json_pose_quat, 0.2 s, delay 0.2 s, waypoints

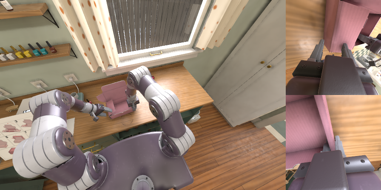R 445 -81 23, 0 -4 -100, 8 -100 4, 14. L 431 137 79, 5 -53 -85, 6 -84 53, 55. Base. Camera 11 -22 813, 55 -18 -81, -31 -95 0
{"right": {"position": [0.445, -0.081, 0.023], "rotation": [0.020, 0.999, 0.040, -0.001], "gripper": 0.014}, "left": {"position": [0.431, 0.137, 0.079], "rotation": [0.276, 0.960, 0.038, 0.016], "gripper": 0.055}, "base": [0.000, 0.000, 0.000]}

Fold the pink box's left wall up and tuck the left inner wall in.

{"right": {"position": [0.445, -0.081, 0.020], "rotation": [0.028, 0.999, 0.039, -0.004], "gripper": 0.005}, "left": {"position": [0.430, 0.137, 0.075], "rotation": [0.276, 0.960, 0.037, 0.016], "gripper": 0.030}, "base": [0.000, -0.001, 0.000]}
